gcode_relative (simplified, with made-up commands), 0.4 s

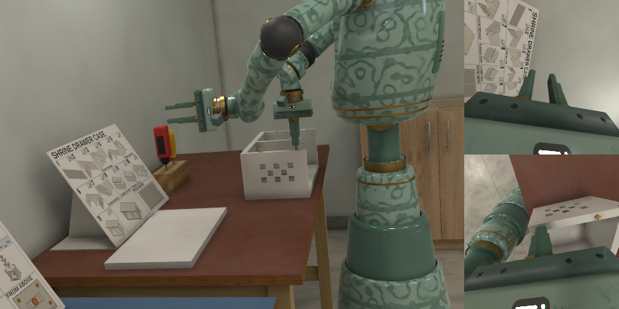R 238 145 975, 1 0 -100, 99 13 0, 0. L 515 385 1112, 96 27 -1, 1 0 100, 26. Base. Camera -166 1721 1297, 35 -91 -21, -93 -34 -11

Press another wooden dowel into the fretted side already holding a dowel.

T1 G91 G1 X-0.5 Y0.0 Z-2.8 A0.0 B0.0 C0.0 S0.1
